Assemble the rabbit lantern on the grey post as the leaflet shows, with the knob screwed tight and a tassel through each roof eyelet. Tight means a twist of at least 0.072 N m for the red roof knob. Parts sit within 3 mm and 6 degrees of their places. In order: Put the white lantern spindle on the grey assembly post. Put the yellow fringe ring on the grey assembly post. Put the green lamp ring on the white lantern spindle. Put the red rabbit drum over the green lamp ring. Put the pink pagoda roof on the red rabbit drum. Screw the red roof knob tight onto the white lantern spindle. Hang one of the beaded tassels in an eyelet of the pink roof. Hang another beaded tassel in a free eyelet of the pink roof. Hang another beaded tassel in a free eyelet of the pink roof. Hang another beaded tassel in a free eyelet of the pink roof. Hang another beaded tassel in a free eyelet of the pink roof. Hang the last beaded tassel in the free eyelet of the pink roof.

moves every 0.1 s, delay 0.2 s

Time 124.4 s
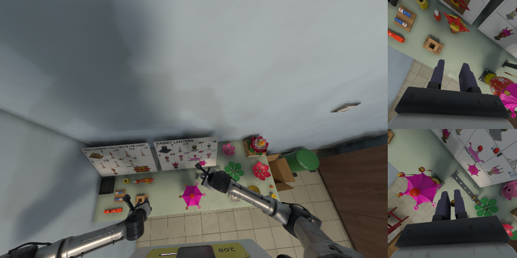C566 R513693258468593519549500587012e600650214 L432705228482591537589500545034e372622192

R488497494
hold
hold
hold
R500506499500501500500
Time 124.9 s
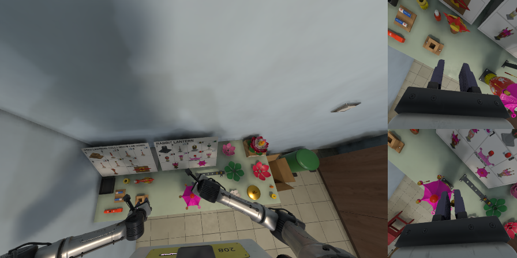C566 R505691254468593520552499585012e594653211 L433705228482591537590500545034e372622192

R500512499
R499515499
R499515500500500501500
R500520500
R501526500
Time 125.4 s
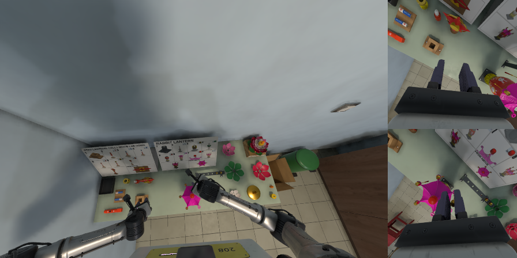C566 R505696254469593520553500585012e594653210 L432705228482591537590500545034e372622192

R500529500
R500529500
R500524500
R500517500
R500509500
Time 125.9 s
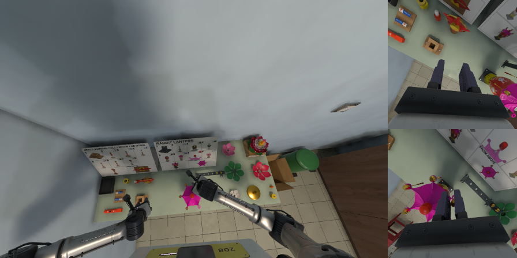C566 R505710254468593520553500585012e592654209 L432705228482591537589500545034e372622192

R500503500500500500514
R500501500500500500512
hold
hold
hold
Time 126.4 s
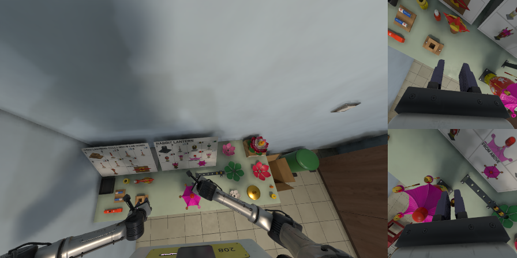C566 R505713254468593520553500585013e591654209 L432705228482591537590500545034e372622192

hold
hold
hold
R504489498
R510482498
R522489504500500500503
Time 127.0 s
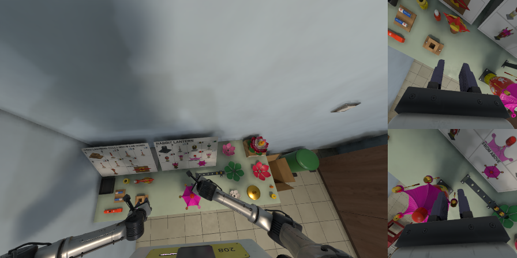C566 R505712253468592520553500585024e592654209 L432705228482591537590500545034e372622192

R531503512500499500500
R536515518
R537522521500499500500
R536524522500499500503
R536524521500499500495
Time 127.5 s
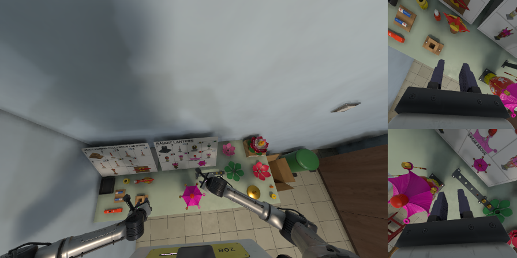C566 R521714260468592520552500585027e604649212 L432705228482591537590500545034e372622192

R534522520500499500500
R531520518
R524516515500499500505
R517512510
R509506505
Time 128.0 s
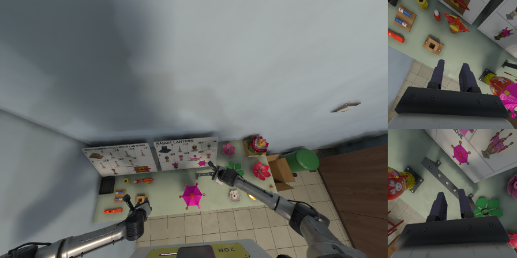C566 R537725270467592519551500586022e611644219 L432705228482591537590500545034e372622192

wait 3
R500500500
hold
hold
R500510500
R500519501
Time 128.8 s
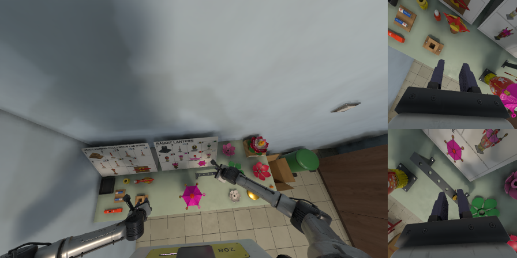C566 R540727271467592519550500586022e612644220 L432705228482591537590500545034e372622192

R499520501499500499500
R500516501
R500510501
R501504500
hold
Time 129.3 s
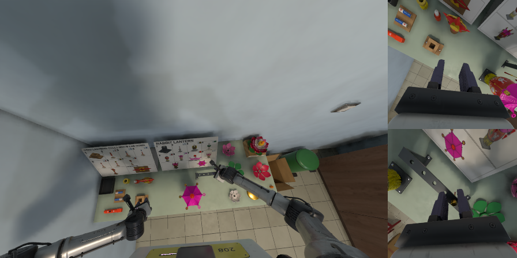C566 R540736272468593518550500586022e607646221 L432705228482591537590500545034e372622192

R500500500500500500486
hold
hold
R500500500
hold
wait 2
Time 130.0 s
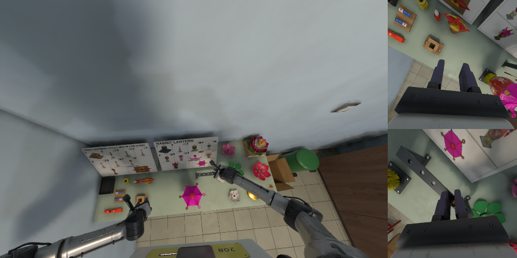C566 R540736272468593518550500586012e607646221 L432705228482591537590500545034e372622192

R500500500500500500496
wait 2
R500487500
R500472500
R501459500
R500452500
R497449496
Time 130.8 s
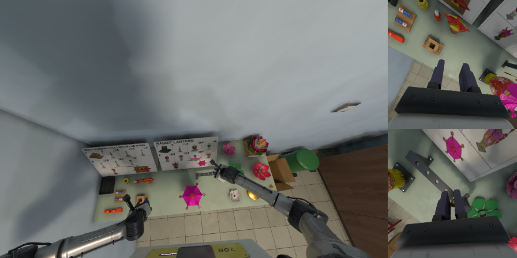C566 R540725272468593518550500586012e612643220 L432705228482591537590500545034e372622192

R493449490500499500500
R486455480500498500500
R480461471500497500500
R476466464500496500500e500501490
R475468462500496501500
